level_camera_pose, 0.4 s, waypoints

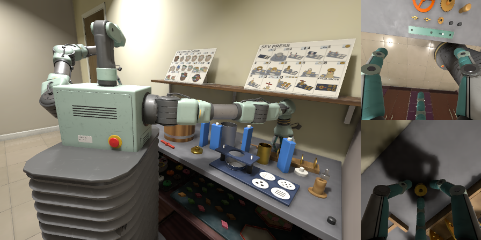R 589 393 841, 18 98 3, -39 10 -92, 44, tips 0 -30 147, 26 15 147, -26 15 146. L -485 117 1161, 0 100 0, 99 0 -11, 142, tips 0 82 147, 71 -41 147, -71 -41 147. Base. Camera 1213, 1 28 96, 100 -4 0
R647598460518598503461510408044t500500500i500500500m500500500 L379529540500600500599500489142t500500500i500500500m500500500 B500500500

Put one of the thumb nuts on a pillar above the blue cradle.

R647598460518598502461510408035t500506500i496498500m503499501
